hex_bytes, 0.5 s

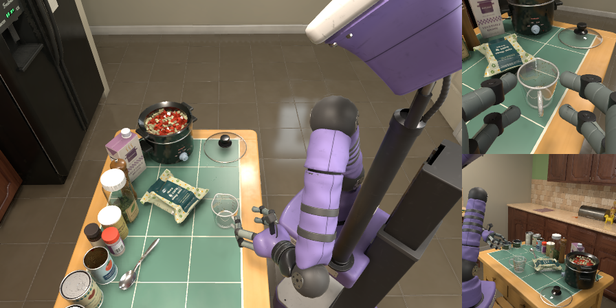R 46 768 484, -47 39 79, 86 1 51, 39, tips 18 -28 146, 18 28 147, -18 28 146, -18 -27 146. Camera 932, 0 72 69, 100 0 0

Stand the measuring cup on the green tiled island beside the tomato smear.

done
